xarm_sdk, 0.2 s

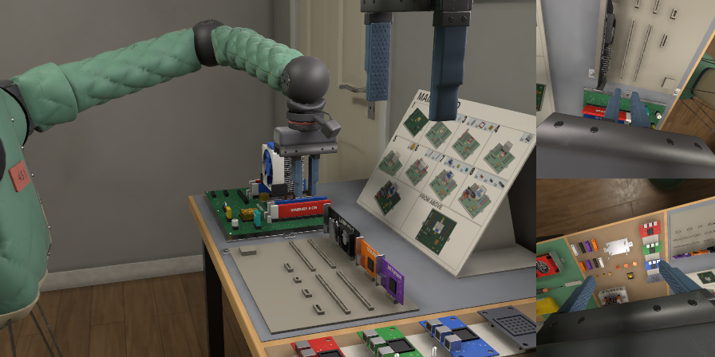R 577 -592 362, 0 0 -100, 0 100 0, 110. L 659 -66 111, 0 0 -100, -100 0 0, 18. Base. Camera 324 -1054 435, 25 93 -28, 96 -26 -2
right.set_servo_cartesian([576.9, -591.6, 361.6, 179.9, -0.2, 180.0])
right.set_gripper_position(850)
left.set_servo_cartesian([659.0, -65.8, 111.0, 179.8, 0.1, -90.1])
left.set_gripper_position(136)
base.move(0.0, 0.0, 0.0)

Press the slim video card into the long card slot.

right.set_servo_cartesian([576.5, -590.8, 362.1, 179.9, -0.1, 180.0])
left.set_servo_cartesian([695.9, -104.1, 111.3, 180.2, -0.1, -90.1])
